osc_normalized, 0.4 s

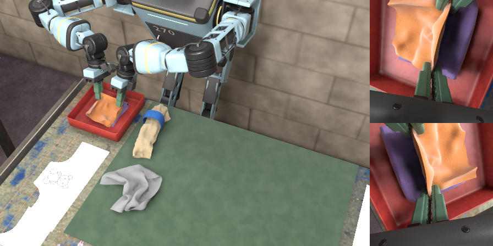R 453 -167 900, 36 13 -92, 93 -2 36, 4. L 453 -72 899, 36 -12 -93, -93 0 -36, 4. Base. Camera 1404 722 2158, -58 -31 -75, -44 90 -3

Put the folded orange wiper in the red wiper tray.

[-0.030, 0.000, -0.047, -0.002, 0.096, 0.002, 1.00, -0.036, 0.000, -0.047, 0.000, 0.094, -0.001, 1.00, 0.000, 0.000, 0.000]
